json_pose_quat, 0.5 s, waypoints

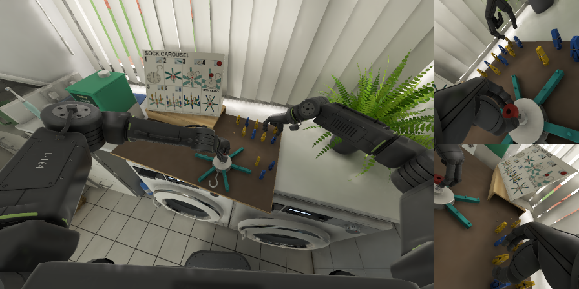R 605 -220 122, 0 1 -100, 71 70 0, 37, tips 13 15 104, 20 64 105, 5 64 105, -8 34 56, -18 33 50. L 501 -7 79, 0 -1 -100, -84 53 0, 20, tips 13 -22 104, 21 -54 105, 6 -55 105, -9 -36 47, -18 -35 43. Base. Head 2 49. Camera 132 2 580, 65 3 -76, 4 -100 0
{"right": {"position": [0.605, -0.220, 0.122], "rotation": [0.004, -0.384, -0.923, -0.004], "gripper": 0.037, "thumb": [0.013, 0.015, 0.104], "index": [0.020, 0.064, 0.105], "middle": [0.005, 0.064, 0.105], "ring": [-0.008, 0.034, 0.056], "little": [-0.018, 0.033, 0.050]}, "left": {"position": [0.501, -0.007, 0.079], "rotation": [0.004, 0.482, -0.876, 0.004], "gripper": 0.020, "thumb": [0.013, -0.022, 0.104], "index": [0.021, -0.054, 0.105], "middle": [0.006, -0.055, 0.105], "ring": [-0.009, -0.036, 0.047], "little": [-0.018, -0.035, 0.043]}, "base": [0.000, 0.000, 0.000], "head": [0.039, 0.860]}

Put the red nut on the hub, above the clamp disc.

{"right": {"thumb": [0.013, 0.014, 0.104], "index": [0.020, 0.065, 0.105], "little": [-0.018, 0.033, 0.051]}, "left": {"position": [0.501, -0.006, 0.064], "gripper": 0.005, "thumb": [0.016, -0.038, 0.100], "index": [0.019, -0.046, 0.103], "middle": [0.005, -0.048, 0.102], "ring": [-0.009, -0.035, 0.048], "little": [-0.018, -0.035, 0.042]}}
